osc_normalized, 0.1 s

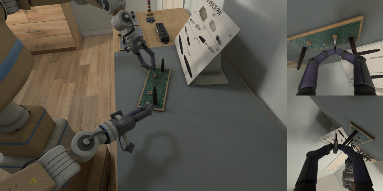R 579 -29 113, 67 71 -20, -64 42 -64, 7, tips 0 -11 146, 0 12 145. L 589 249 75, 54 -26 -80, 43 90 0, 0, tips 0 10 142, 0 -6 141. Base. Camera 601 -396 560, -7 69 -72, 100 5 -5

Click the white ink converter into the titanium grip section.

[0.000, 0.000, 0.000, 0.000, 0.000, 0.000, 1.00, 0.000, 0.000, 0.000, 0.000, 0.000, 0.000, 0.005, -0.004, -0.045, 0.000, 0.000, 0.000, 0.89, 0.000, 0.078, 0.030, 0.000, -0.121, 0.052, 0.000, 0.000, 0.000]
